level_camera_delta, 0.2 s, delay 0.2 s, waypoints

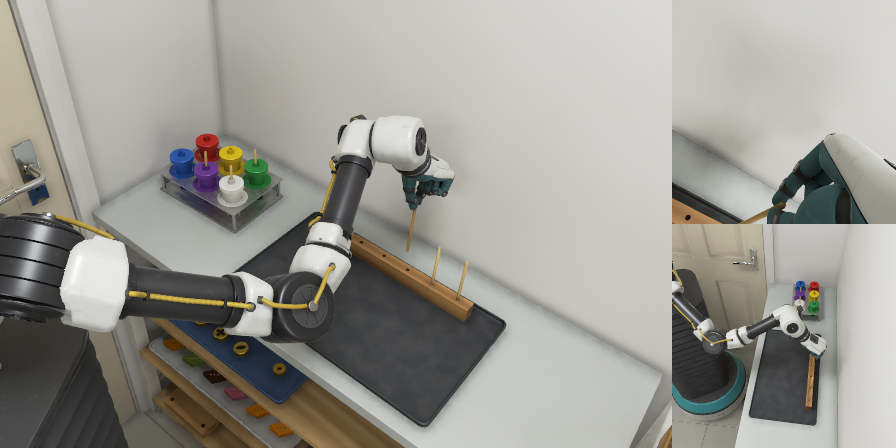R 189 747 888, 0 100 0, 68 0 73, 0, tips 15 39 124, 17 55 125, 7 44 64, -10 41 57, -22 41 52. Base. Camera 1815, 3 67 74, 100 -5 0

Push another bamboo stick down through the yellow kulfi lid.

R449428534500490500501t502510497i501491497m500501499r500501499l500500500 B500500500
